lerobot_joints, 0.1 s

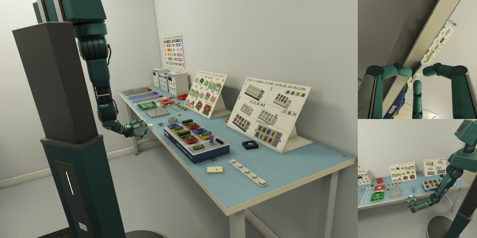R joints -51 18 51 -52 -75 106, 496 143 4, 79 -61 0, 0 0 100, 26, tips 0 -21 136, 18 11 137, -18 11 137. Torso joints 732. Base. Camera -610 -797 509, 80 50 -32, 49 -86 -11
{"j1.pos": -50.6, "j2.pos": 17.7, "j3.pos": 51.0, "j4.pos": -52.3, "j5.pos": -75.4, "j6.pos": 105.8, "grip.pos": 18, "thumb_x.pos": 0.0, "thumb_y.pos": -21.3, "thumb_z.pos": 136.3, "index_x.pos": 18.4, "index_y.pos": 10.6, "index_z.pos": 136.6, "middle_x.pos": -18.4, "middle_y.pos": 10.6, "middle_z.pos": 136.6, "t1.pos": 732.4, "forward.pos": 0.0, "left.pos": 0.0, "turn_left.pos": 0.0}

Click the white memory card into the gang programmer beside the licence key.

{"j1.pos": -48.4, "j2.pos": 17.9, "j3.pos": 50.7, "j4.pos": -52.8, "j5.pos": -73.7, "j6.pos": 104.7, "grip.pos": 18, "thumb_x.pos": 0.0, "thumb_y.pos": -21.5, "thumb_z.pos": 136.4, "index_x.pos": 18.8, "index_y.pos": 10.6, "index_z.pos": 136.9, "middle_x.pos": -18.3, "middle_y.pos": 10.8, "middle_z.pos": 136.9, "t1.pos": 732.4, "forward.pos": -0.1, "left.pos": 0.0, "turn_left.pos": 0.0}
